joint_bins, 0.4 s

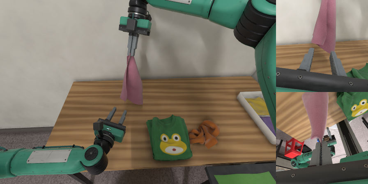R joints 111 12 -104 63 139 -98 76, 615 -1 1162, -42 19 -89, -42 -91 0, 3. L joints 42 41 -88 136 140 75 -102, 475 60 959, 94 -32 -10, -33 -94 -9, 38. Torso joints 640. Base. Head -3 46. Camera 136 -3 1432, 69 -4 -72, -5 -100 0

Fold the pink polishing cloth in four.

128 128 128 128 128 128 128 5 124 88 137 118 134 189 92 88 128 128 128 128 128 128
